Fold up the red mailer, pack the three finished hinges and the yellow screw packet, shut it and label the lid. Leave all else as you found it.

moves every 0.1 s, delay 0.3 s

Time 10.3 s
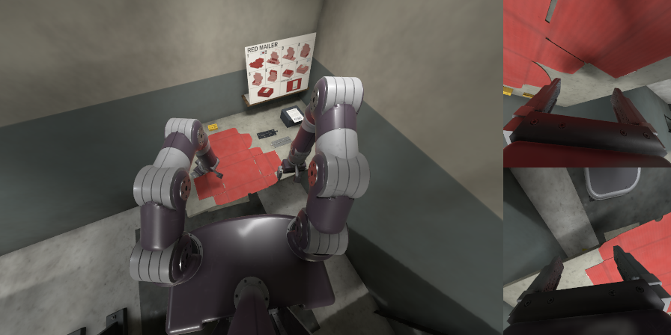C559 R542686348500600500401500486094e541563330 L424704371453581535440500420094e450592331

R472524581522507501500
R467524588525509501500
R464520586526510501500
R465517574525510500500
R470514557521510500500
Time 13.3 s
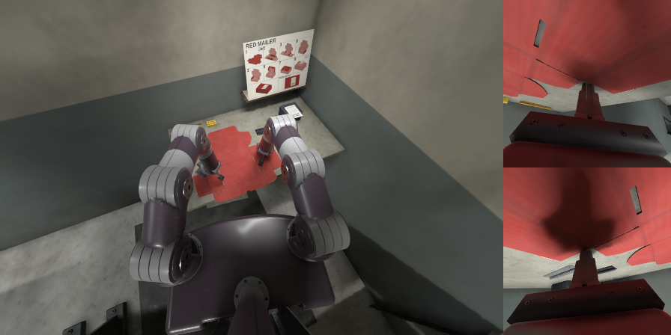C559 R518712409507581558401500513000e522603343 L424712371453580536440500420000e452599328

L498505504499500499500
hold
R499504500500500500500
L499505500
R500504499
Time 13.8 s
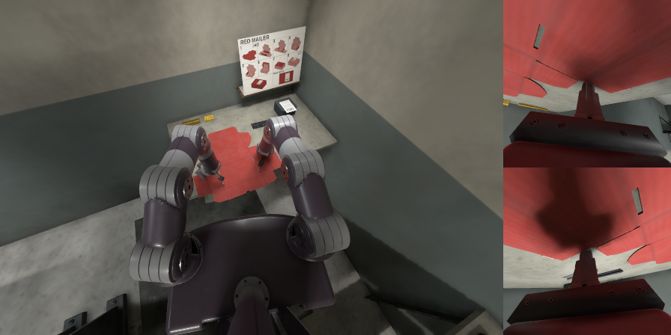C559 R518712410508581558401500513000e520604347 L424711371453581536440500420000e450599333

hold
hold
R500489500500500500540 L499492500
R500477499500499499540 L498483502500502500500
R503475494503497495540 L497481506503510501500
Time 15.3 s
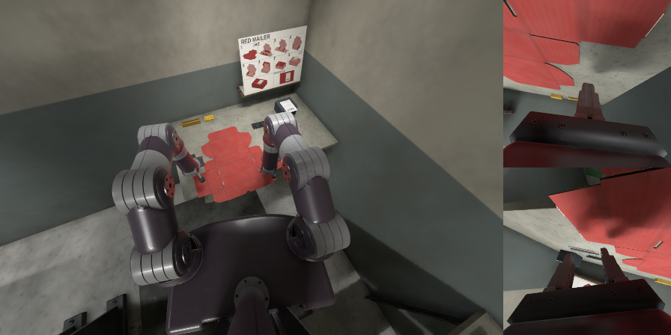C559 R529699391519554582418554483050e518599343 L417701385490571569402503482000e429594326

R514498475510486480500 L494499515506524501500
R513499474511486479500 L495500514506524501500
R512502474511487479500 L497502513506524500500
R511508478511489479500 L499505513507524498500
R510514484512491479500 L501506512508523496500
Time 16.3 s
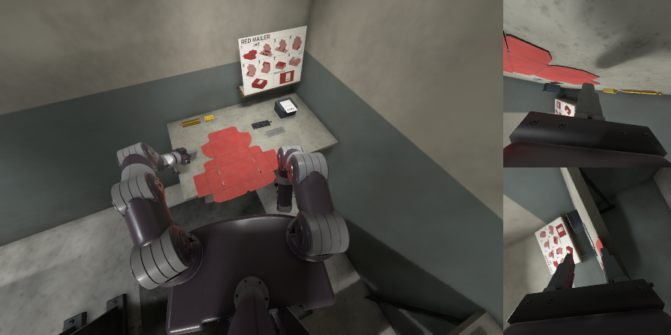C559 R540707372508510599486599491050e533639338 L415703400552554567421500561000e405618325

R454505487501488498500
R446502488499485500500
R443502489500483500500
R444501490500482500500
R448501490500482500500
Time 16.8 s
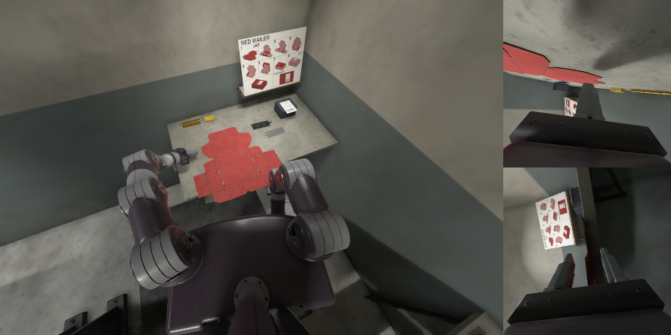C559 R522714367491500600500600500050e522650325 L415705400555552566423500564000e405622325

R453501492500485500500
R460501494500490500500
R476500497500494500500
hold
hold
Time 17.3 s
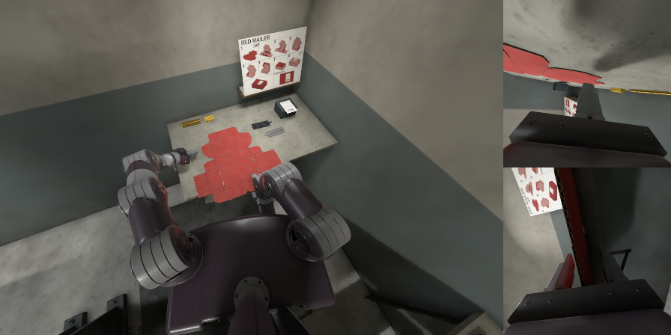C559 R494714362464499593501600501050e508650320 L415705400555552566423500564000e405622325

hold
hold
R500501499
L501501499
hold
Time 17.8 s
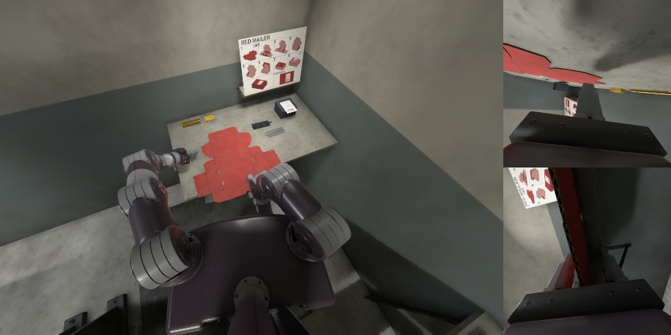C559 R493714362463500593501600501050e507649320 L415705400555552566423500564000e405622325

hold
L501500499
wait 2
R501501499500500500460
R501501499500500500460
R501501499500500501462
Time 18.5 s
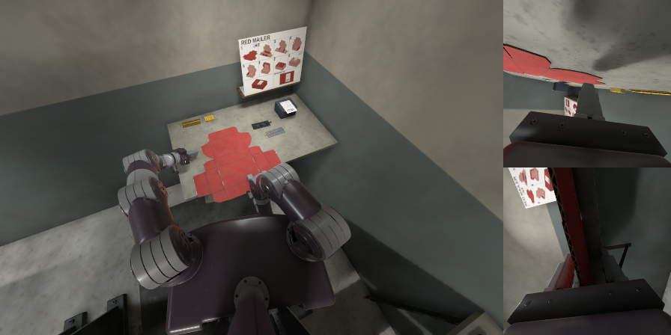C559 R493714362463500593501600501050e507649320 L415705400555552566423500564000e405622325

hold
R501500500500500500500
hold
hold
R500501499
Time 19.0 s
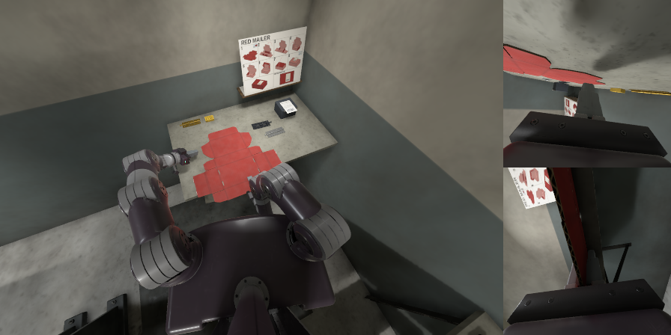C559 R493714362463500593500600500007e507649320 L415705400555552566423500564000e405622325

hold
hold
R501498500499500502500
R502493500498500506500
R503490500497500509500
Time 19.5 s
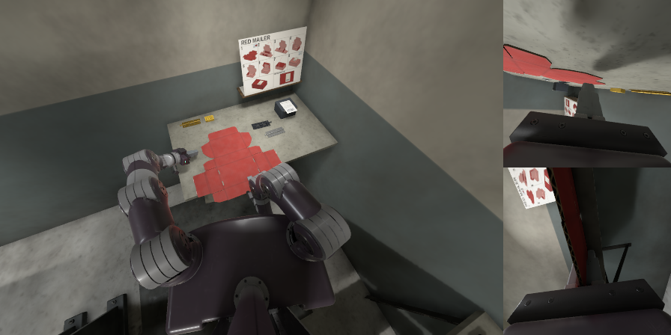C559 R493714362463500593500600500007e507649319 L415705400555552566423500564000e405622325

R503489500496500510500
R502489500496500511500
R502488500496500511500
R502491500498500508500
Re510490485
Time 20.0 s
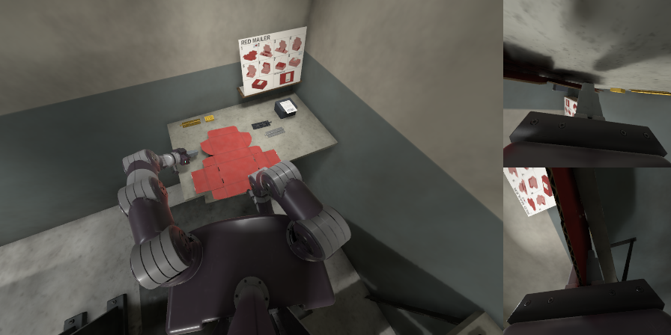C559 R494709362463500593485599494007e507644322 L415705400555552566423500564000e405622325

R501500500500500502500
hold
hold
Re509493484
L507500504
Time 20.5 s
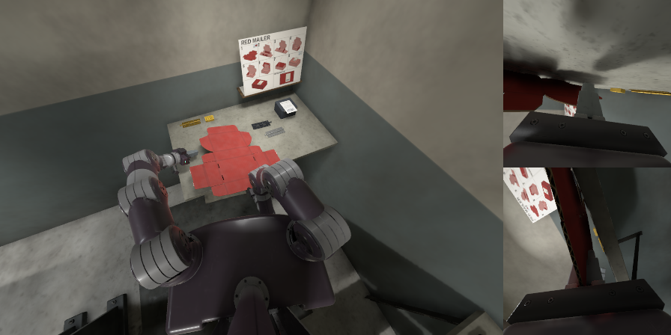C559 R494707363463500593478597491007e507642322 L415705400555552566423500564000e405622325

L517501512
L524501518
L526501519
L525501519
L524500520
R501501499 L521494517506502500500
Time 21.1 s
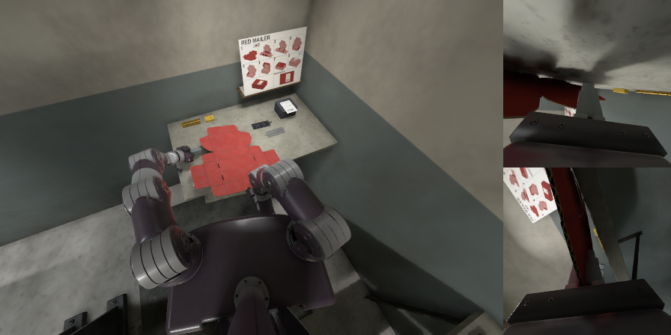C559 R494707363463500593478597491007e507642322 L424706407555552566423500564000e411624328

R501501498 L515481511515504499500
R501501497 L511471506518507496500
L509466503514509492500
L510465499508510491500
L512463495504511493500
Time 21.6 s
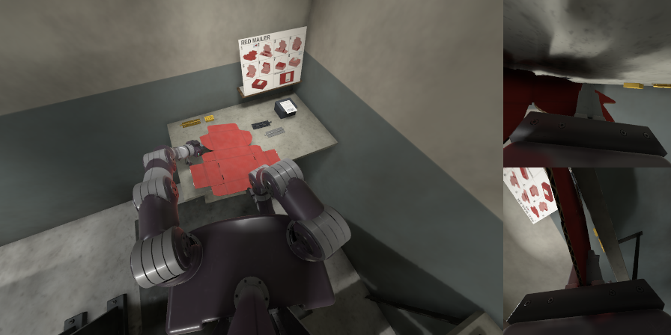C559 R494707362463500593477597491006e507642322 L433700415559542569426492567000e416627329

L515461490500512496500
L517462485497512499500
R501503499499500498500 L518465479495511502500
R500504499499500496500e502496497 L518472472495509503500e502472501
R500506499499500494500 L516481465495506504500
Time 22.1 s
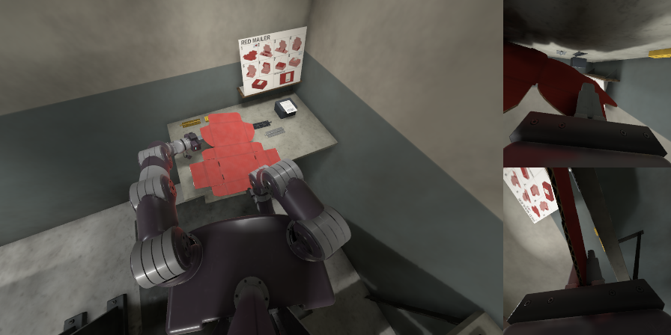C559 R494706362463498593476597492007e507643322 L439681413575528560439493579000e415616330

R499507499500500493500 L513489459494503506500
R499509499500500492500 L513497455494500506500
R499509500500500492500 L513504451495497506500
R499509500501500492500 L512509453495494505500
R499508499502500492500 L510515460495491504500
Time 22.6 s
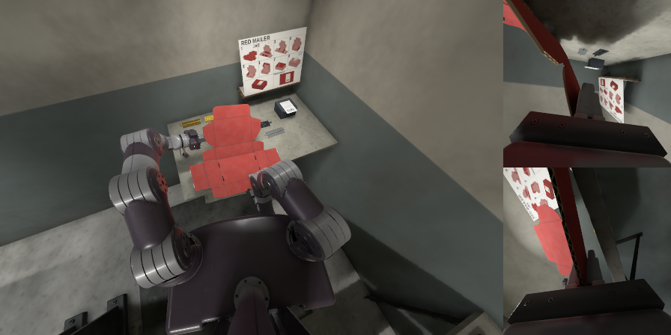C559 R494709362463498593482598495007e508645320 L446670396578539549448496585000e418593325

R500509499501500492500 L509522461496490503500
R500508500501501493500 L509529457497491502500
R500507501501501494500 L510534455498492500500
R500505502502502494500 L512536457498492498500
R500504503 L513536461498494498500
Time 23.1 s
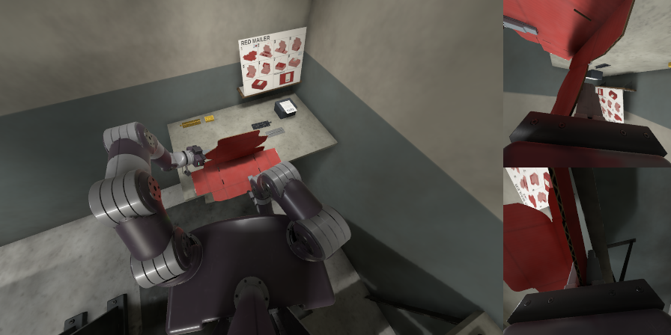C559 R493713362461499592494600498007e509649319 L451677374566548558435497576000e421586317

L514536466497496499500
R499501504500504497500 L514533472
L513527480494499501500
Re496495492 L507515490e496508522
R500499502 L504508494e492504525
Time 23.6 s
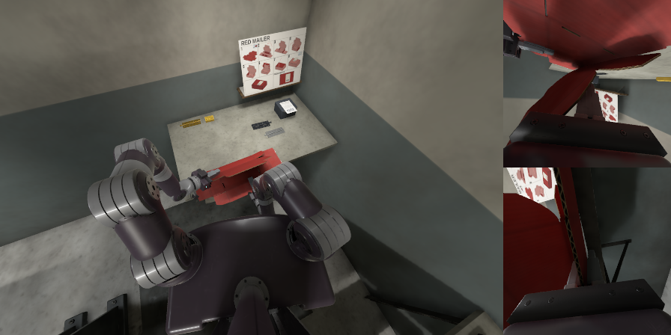C559 R494715361460500592501600500007e510650319 L456695355561544566427498568000e420602316

L499495504498501500500
L493476518499503500500
L488466530499506500500
L484466540500509500500
L482473544500512500500
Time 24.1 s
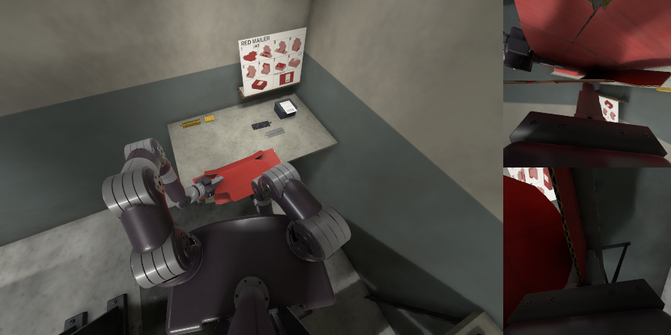C559 R493715362462500592501600500006e509650318 L457696354561546564428500569000e418599322

L480481544501513499500
L481489539501511498500
L484495535502508498500
L476500526503504498500
L459503513
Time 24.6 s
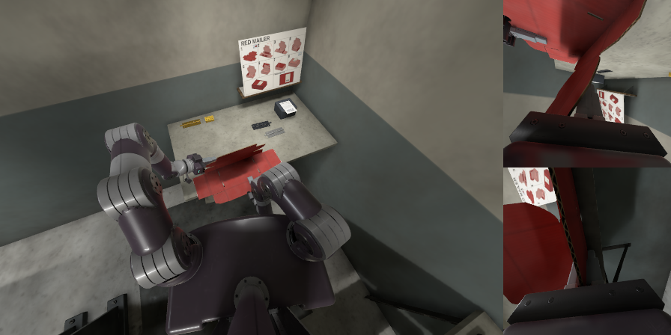C559 R493715362462500593500600500006e509649318 L447681377573545551442500582000e414592325

L448504501500496500500
L447503492498491503500
L460502490497490504500
L482501494
L498501498500498501500
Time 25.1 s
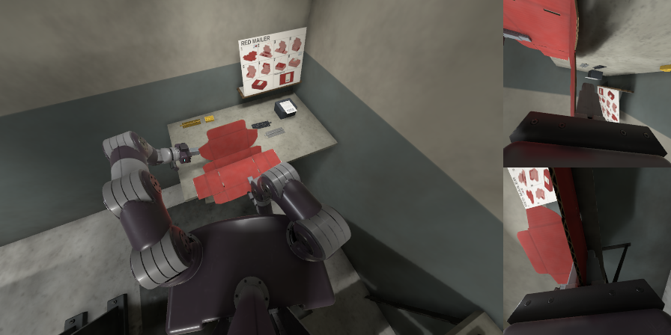C559 R493715362463500593500600500006e509649317 L427681385575544550444500583000e403600322

hold
hold
L501500499
hold
R501502499
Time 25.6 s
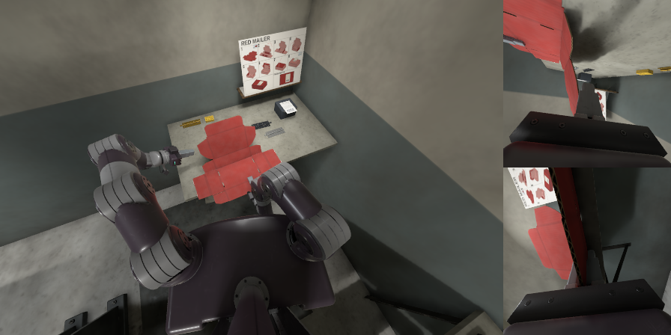C559 R493715362462500593500600500006e509650318 L419682383570547554438500579000e401598320

hold
hold
R501502499500500500528 L499501492498494502500
L497502485496488503500
L496502480496485504500
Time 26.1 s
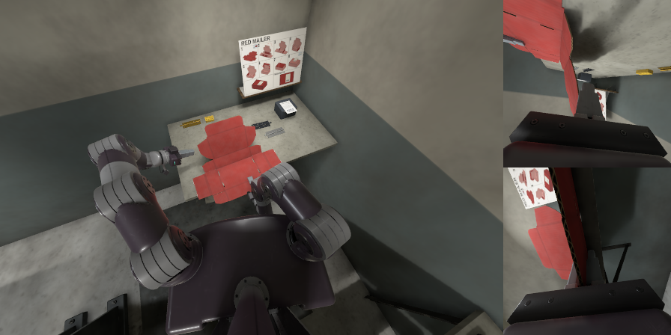C559 R493715362463500593500600500006e509650318 L420682383570547555438500579000e401598320

R501500498500498500500 L496502480496486504500
R501500493500490500500 L496502480495486504500
R501501488500481499500 L496502481495486504500
R501502485500476499500 L497502481495486504500
R501501483500475500500 L498502482495487504500
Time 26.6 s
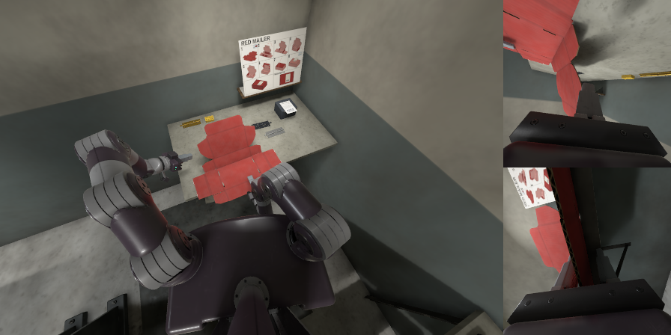C559 R493716361460500591500600500034e512650319 L417682375553554565422500563000e402587315

R501500482501475500500 L499502488497491502500
R501500482501476500500
R501501489500484500500 L500501499
R501501496
L500501499
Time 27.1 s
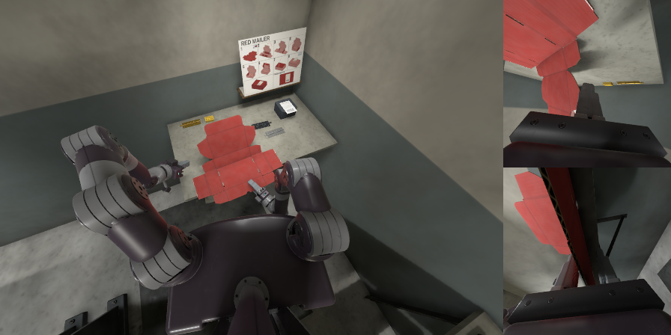C559 R493716353426500568501600500034e538650326 L415683367535561571410500544000e404582312

hold
R500501499500499500466 L501501499500500500540
L501500499500500500540
L501500499500500500540
L500501499500500500540
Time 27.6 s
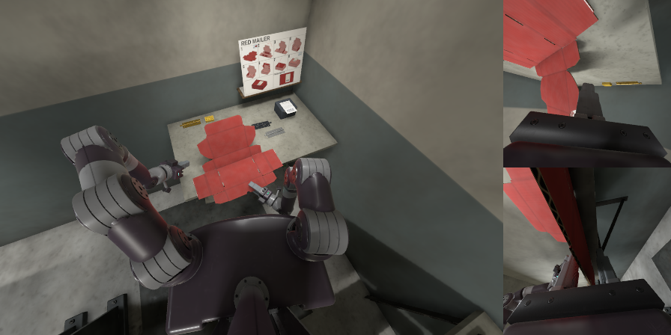C559 R493716351420500560500600500034e541649327 L415683367535561571410500544000e405582312

L500501499500500500540
L501500500500500500522
L501500500
hold
L500501498
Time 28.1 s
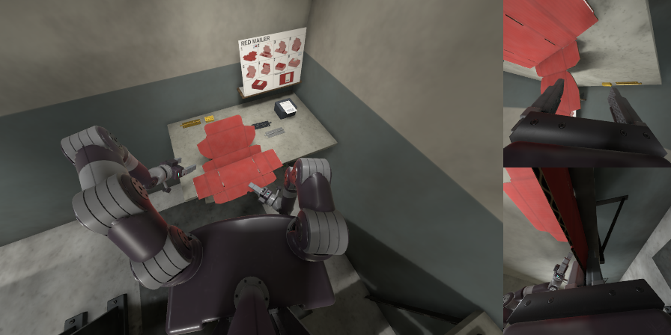C559 R493716351420500559500600500007e541650327 L415683367535561571410500544094e405582312

L502503493498497501500
R501501500499500499500 L504505488496493501500
R501499500492500496500 L504505486496491501500
R500497500485500493500 L504505485496491501500
R500495501482500491500 L504505485496491500500
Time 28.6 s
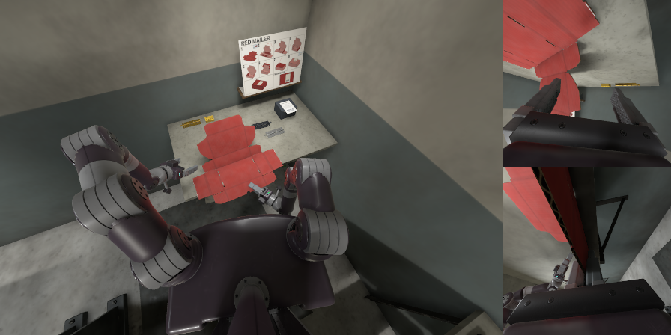C559 R493716351420500559500600500007e541649327 L416684365531564570408501540094e406581311

R500495501481500491500 L503506485495491500500
R500495501481500491500 L503506485495491501500
R499496502480500491500 L504505486496491501500
R499496502480500491500 L504506485496491501500
R499496503480500491500 L503506485495491501500
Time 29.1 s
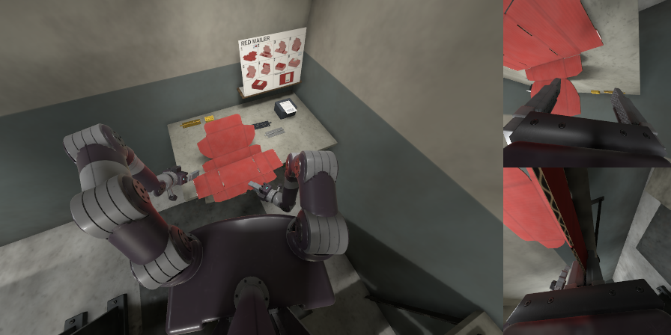C559 R493713352422530555514594469007e540630334 L417687357518570569403503523094e410579310

R499497503480500491500 L500505488495491501500
R498497503479500491500 L497505490496491500500
R495497506479500491500e484461495 L495506491496491500500
R491497508479500491500 L495506491495491501500
R489498508480500492500 L495505491495492501500
